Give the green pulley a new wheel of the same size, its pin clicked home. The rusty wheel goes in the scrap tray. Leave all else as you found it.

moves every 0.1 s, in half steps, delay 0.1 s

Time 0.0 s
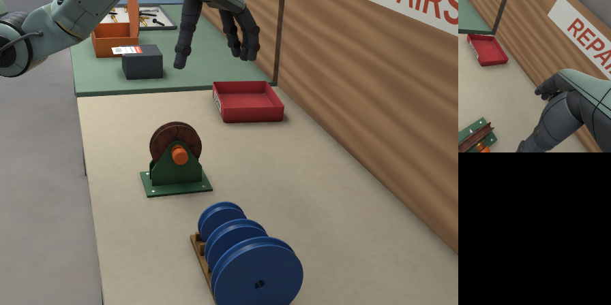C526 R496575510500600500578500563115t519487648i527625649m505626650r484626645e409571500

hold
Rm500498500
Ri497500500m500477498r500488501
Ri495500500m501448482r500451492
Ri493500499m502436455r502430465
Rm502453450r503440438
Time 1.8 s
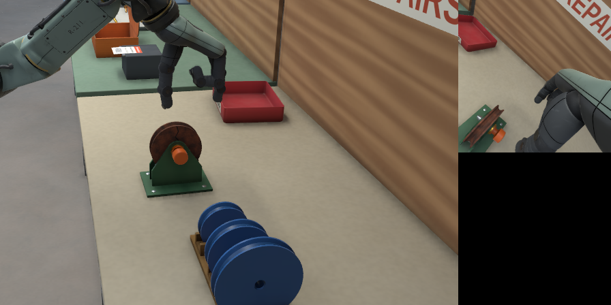C526 R488595503500600500592500540053t520505649i520602650m508553590r487548580e394585501

R481546483498518499500t500511500i500489500
R487532490500512500500t500510500i500495500
R494516495t500510500i500495500
Rt500501500i500496500r500500499
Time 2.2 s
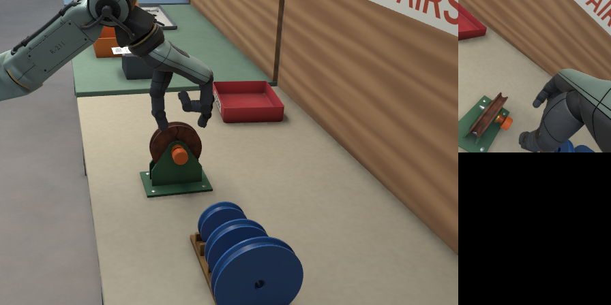C526 R484604499500600500596500528035t520518649i520591650m508552590r487548580e385591502

R500500500t500509499i501486498m500500497r500500497
R500500500t499500500i500499500m500500501r500500499
Rt500499500i499501500m500500501r500500501
R498512505t500500501i499506501
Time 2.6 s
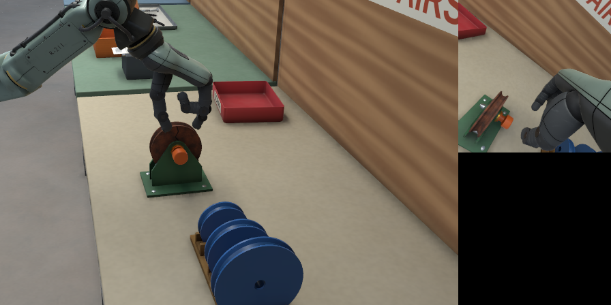C526 R484605499500600500596500529026t519524649i520584650m508552589r487548578e385592502

R496530514t500502500i499502500
R494546519499500502500t500502500
R492556523
R493556521
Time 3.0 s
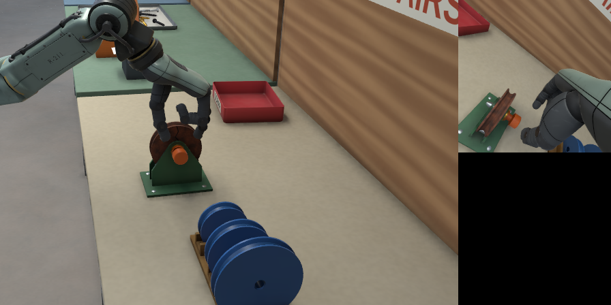C526 R483612502499600500596501529027t519524649i520588650m508552590r487548580e382594504

R495550515
R497540507
R499534502
R500522500
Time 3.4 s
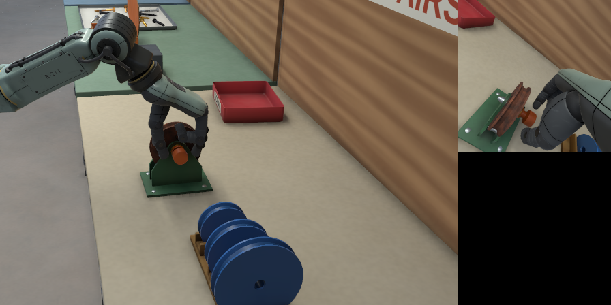C526 R482623505499600500596501529027t519524649i520588650m508552590r487548580e377596506

R499508502
R499502502
hold
Rt500501500
Rt500504500i500497500
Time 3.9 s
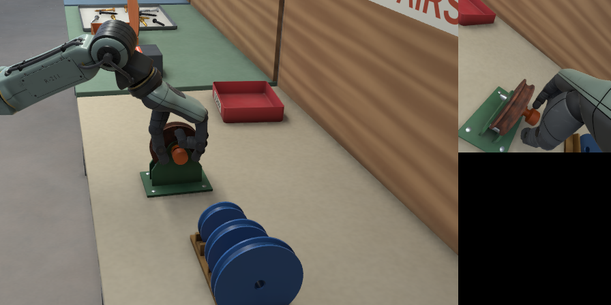C526 R482625505500600500596501529027t519524649i520588650m508552590r487548580e375597507

Rt500505500i500495500
Rt500505500
Rt500505500i501495500
Rt500504500i501495500
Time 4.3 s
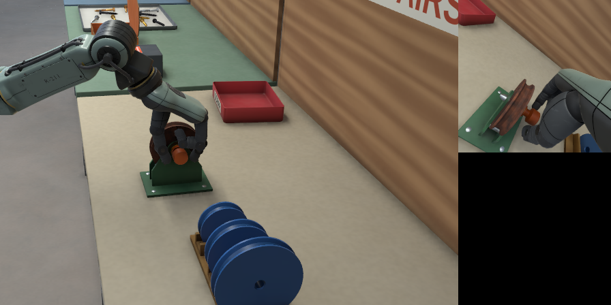C526 R482625505500600500596500529020t520529649i520584650m508552590r487548580e375597507

Rt500504500
Rt500504500i500495500
Rt500505500i500496500
Rt499500500i500495500
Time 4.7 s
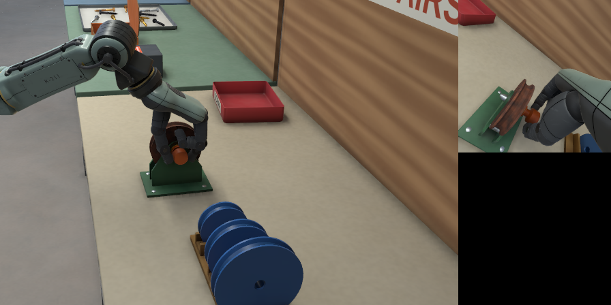C526 R482625505500600500596500529013t520534649i521579650m508552590r487548580e375597507

Rt500506498i500494498m500500499r500500499
Rt501516495i502485495m500500497r500500497
Rt502526491i504477491m500500496r500500496
Rt502526491i504476491m500500496r500500496
Rm500500496r500500496
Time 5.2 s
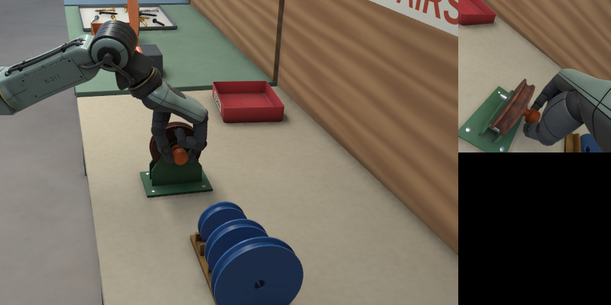C526 R482625505499600500596501529011t520535648i521577650m508552588r487548578e375597507

R501498494m500500496r500500497
R502496486500502500500m500500496r500500497
R506496476m500500496r500501497
R510498469
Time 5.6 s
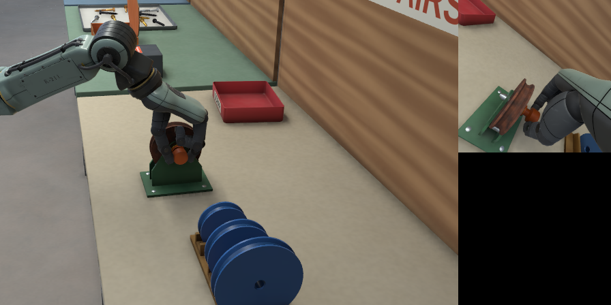C526 R482625505499600500596500529010t520536648i521576649m508553583r487548573e376597506

R512498459m500500496r500501497
R514498449
R517496442m500501497r500501498
R518496436
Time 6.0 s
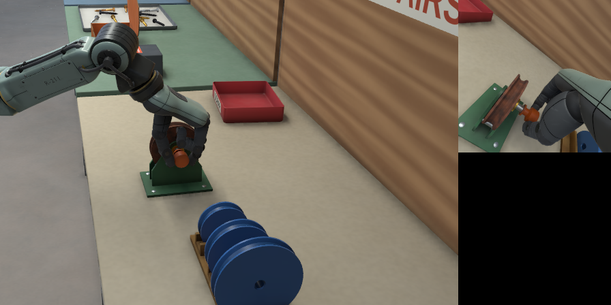C526 R483625500499600500596501529010t522536648i521576649m508553578r487550569e377596504

R516504441499500497500i504476492r500502499
R513512451496500498500
R506526463492500499500
R501542474486500496500
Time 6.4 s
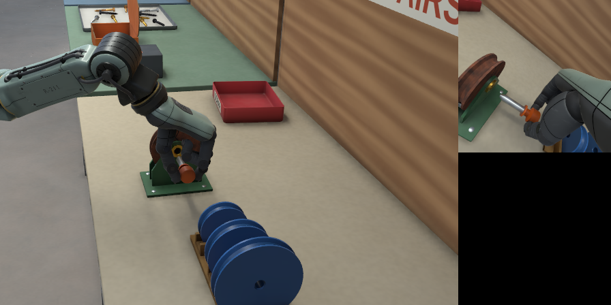C526 R487626486500600499596500528010t519536648i521577650m508554576r487551568e381593499

R496554480485500495500
R493556486486500496500
R493546492491500496500
R497534497
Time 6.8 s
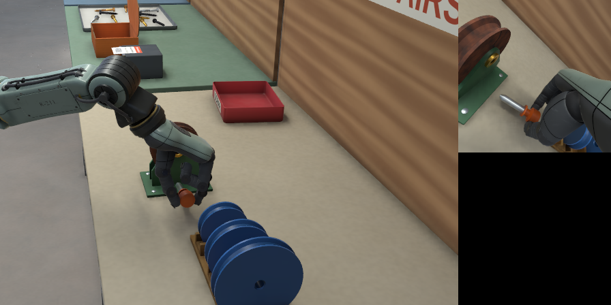C526 R487637481502599489596501528010t519536648i521577650m508554576r487552568e377595500

R498520499
hold
R500500500
hold
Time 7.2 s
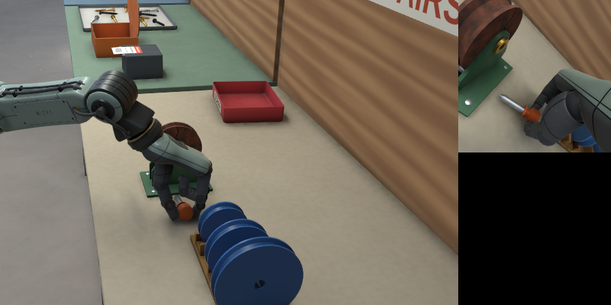C526 R486642481504599488596500528010t519536648i521577650m508554576r487552568e376596501

Rt503523493r499500499
Rt502511497i502488497r500500499
R500498500t500500499i500500501r501500500
Rt500499500i500501500r501500501
Rr500500501
